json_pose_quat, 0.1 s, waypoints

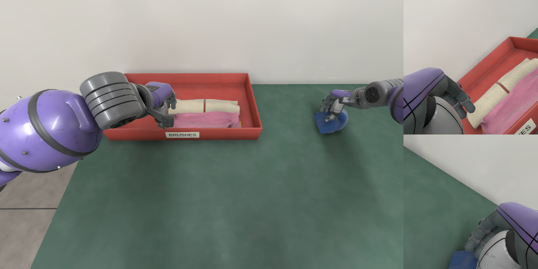R 596 -472 53, 0 -1 -100, 99 -12 0, 34, tips 15 22 124, 21 71 125, 4 71 126, -13 72 121. L 469 94 187, 17 -3 -99, -96 20 -17, 50, tips 15 -14 124, 21 -79 125, 4 -79 125, -13 -79 122. Base. Head 0 54. Camera 140 0 550, 59 0 -81, 0 -100 0
{"right": {"position": [0.596, -0.472, 0.053], "rotation": [0.003, 0.749, 0.662, -0.001], "gripper": 0.034, "thumb": [0.015, 0.022, 0.124], "index": [0.021, 0.071, 0.125], "middle": [0.004, 0.071, 0.126], "ring": [-0.013, 0.072, 0.121]}, "left": {"position": [0.469, 0.094, 0.187], "rotation": [0.056, -0.629, 0.773, -0.066], "gripper": 0.050, "thumb": [0.015, -0.014, 0.124], "index": [0.021, -0.079, 0.125], "middle": [0.004, -0.079, 0.125], "ring": [-0.013, -0.079, 0.122]}, "base": [0.000, 0.000, 0.000], "head": [0.001, 0.944]}

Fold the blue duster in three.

{"right": {"position": [0.598, -0.472, 0.041], "rotation": [0.002, 0.751, 0.661, -0.001], "middle": [0.004, 0.071, 0.125], "ring": [-0.013, 0.071, 0.122]}, "left": {"position": [0.470, 0.094, 0.187]}, "head": [-0.001, 0.944]}
